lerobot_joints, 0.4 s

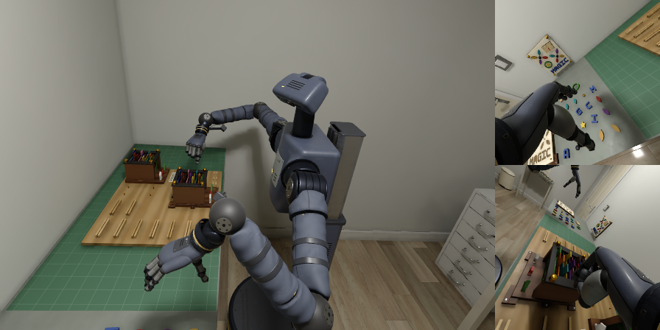R joints 97 81 -102 109 137 -53 -66, 449 -266 176, 8 28 -96, 25 92 29, 0, tips 21 45 81, 17 48 125, 6 44 74, -10 40 66, -22 39 59. L joints 6 62 35 121 70 -103 13, 406 455 247, 0 0 -100, -100 0 0, 96, tips 15 12 123, 21 -106 124, 4 -106 125, -13 -107 122, -28 -104 102. Torso joints 652. Base. Camera 306 902 784, -7 -88 -46, -100 4 7
{"right_j1.pos": 97.3, "right_j2.pos": 81.0, "right_j3.pos": -102.0, "right_j4.pos": 108.9, "right_j5.pos": 137.4, "right_j6.pos": -53.2, "right_j7.pos": -65.8, "right_grip.pos": 0, "right_thumb_x.pos": 20.8, "right_thumb_y.pos": 44.5, "right_thumb_z.pos": 80.7, "right_index_x.pos": 17.2, "right_index_y.pos": 48.0, "right_index_z.pos": 124.6, "right_middle_x.pos": 6.0, "right_middle_y.pos": 43.7, "right_middle_z.pos": 74.4, "right_ring_x.pos": -10.2, "right_ring_y.pos": 40.3, "right_ring_z.pos": 66.0, "right_little_x.pos": -22.1, "right_little_y.pos": 39.1, "right_little_z.pos": 59.5, "left_j1.pos": 6.3, "left_j2.pos": 61.7, "left_j3.pos": 35.4, "left_j4.pos": 121.3, "left_j5.pos": 69.8, "left_j6.pos": -103.4, "left_j7.pos": 13.2, "left_grip.pos": 100, "left_thumb_x.pos": 15.0, "left_thumb_y.pos": 12.0, "left_thumb_z.pos": 123.1, "left_index_x.pos": 21.1, "left_index_y.pos": -105.6, "left_index_z.pos": 124.2, "left_middle_x.pos": 4.0, "left_middle_y.pos": -106.2, "left_middle_z.pos": 125.3, "left_ring_x.pos": -12.6, "left_ring_y.pos": -106.9, "left_ring_z.pos": 121.5, "left_little_x.pos": -28.1, "left_little_y.pos": -104.4, "left_little_z.pos": 102.2, "t1.pos": 652.3, "forward.pos": 0.0, "left.pos": 0.0, "turn_left.pos": 0.0}

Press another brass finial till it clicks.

{"right_j1.pos": 93.6, "right_j2.pos": 68.8, "right_j3.pos": -98.8, "right_j4.pos": 92.6, "right_j5.pos": 140.8, "right_j6.pos": -56.0, "right_j7.pos": -69.7, "right_grip.pos": 0, "right_thumb_x.pos": 21.6, "right_thumb_y.pos": 44.6, "right_thumb_z.pos": 81.5, "right_index_x.pos": 17.0, "right_index_y.pos": 47.8, "right_index_z.pos": 124.8, "right_middle_x.pos": 5.8, "right_middle_y.pos": 43.1, "right_middle_z.pos": 74.2, "right_ring_x.pos": -10.3, "right_ring_y.pos": 40.3, "right_ring_z.pos": 65.9, "right_little_x.pos": -22.0, "right_little_y.pos": 39.1, "right_little_z.pos": 59.5, "left_j1.pos": 6.2, "left_j2.pos": 61.5, "left_j3.pos": 35.6, "left_j4.pos": 121.4, "left_j5.pos": 69.7, "left_j6.pos": -103.5, "left_j7.pos": 13.2, "left_grip.pos": 100, "left_thumb_x.pos": 15.0, "left_thumb_y.pos": 12.0, "left_thumb_z.pos": 123.1, "left_index_x.pos": 21.1, "left_index_y.pos": -105.6, "left_index_z.pos": 124.2, "left_middle_x.pos": 4.0, "left_middle_y.pos": -106.2, "left_middle_z.pos": 125.3, "left_ring_x.pos": -12.6, "left_ring_y.pos": -106.9, "left_ring_z.pos": 121.5, "left_little_x.pos": -28.1, "left_little_y.pos": -104.4, "left_little_z.pos": 102.2, "t1.pos": 652.5, "forward.pos": 0.0, "left.pos": 0.0, "turn_left.pos": 0.0}
